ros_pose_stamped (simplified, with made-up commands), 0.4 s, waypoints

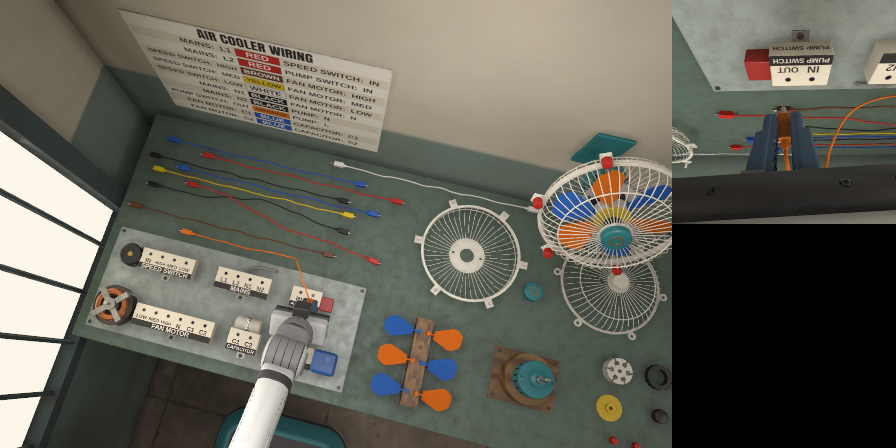R 570 -29 120, 53 -2 -85, -3 100 -5, 11. Base. Camera 455 -116 1255, 26 6 -96, 24 -97 0
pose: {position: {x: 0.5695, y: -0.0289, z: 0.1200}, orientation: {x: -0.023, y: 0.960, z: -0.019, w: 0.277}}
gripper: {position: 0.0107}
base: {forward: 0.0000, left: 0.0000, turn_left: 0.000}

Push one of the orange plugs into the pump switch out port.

pose: {position: {x: 0.5705, y: -0.0289, z: 0.0868}, orientation: {x: 0.010, y: 0.961, z: -0.003, w: 0.277}}
gripper: {position: 0.0001}
base: {forward: 0.0000, left: -0.0001, turn_left: 0.001}
